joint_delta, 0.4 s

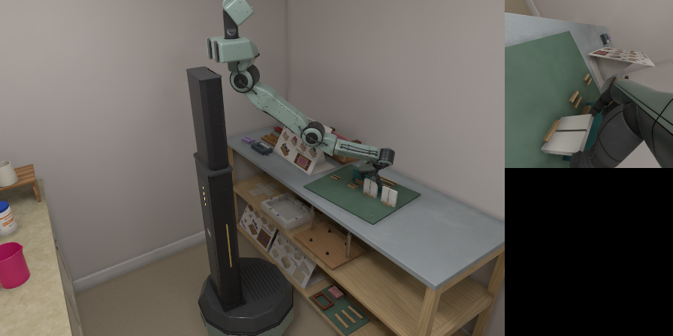R joints 41 46 36 42 -99 -154, 629 -288 103, 47 11 -88, -22 97 1, 48, tips 20 11 149, 19 102 150, 8 52 83, -14 49 74. Torso joints 792. Base. Camera -575 -1562 1080, 35 81 -47, 91 -42 -5

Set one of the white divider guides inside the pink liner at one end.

R499484579509454544485t501517499i501483499m500500495r500501496 B500500500
